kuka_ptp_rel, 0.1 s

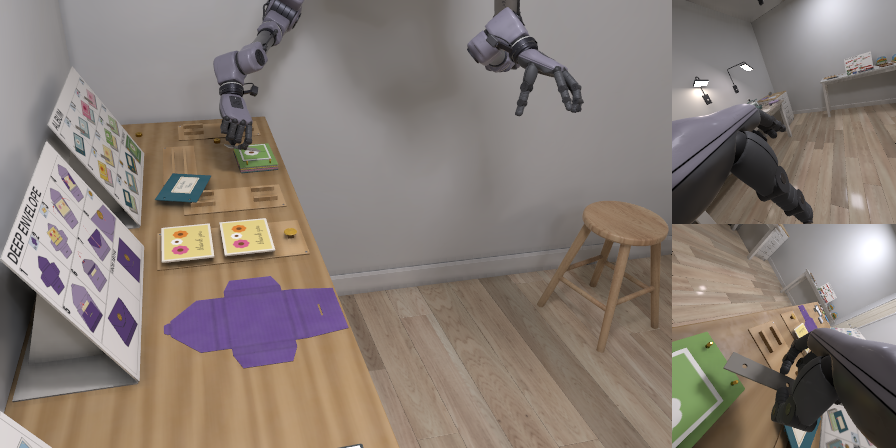R joints -25 32 111 51 -42 -58, 362 -354 80, 29 -13 -95, 61 79 8, 10, tips 15 29 108, 22 62 110, 5 45 64, -12 41 58, -27 39 52. L joints -27 6 138 -43 -74 78, 329 401 300, 45 18 -87, -30 -89 -34, 96, tips 15 12 123, 26 -105 124, 5 -106 125, -16 -106 122, -40 -102 103. Torso joints 683. Base. Camera 1704 437 752, -81 -30 -50, -36 93 3

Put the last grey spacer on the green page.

R: PTP_REL {A1 1.23, A2 -1.73, A3 -1.15, A4 -2.80, A5 -2.19, A6 7.46}
R: GRIP(0.0)
L: PTP_REL {A1 0.00, A2 0.06, A3 0.01, A4 0.02, A5 -0.03, A6 0.03}
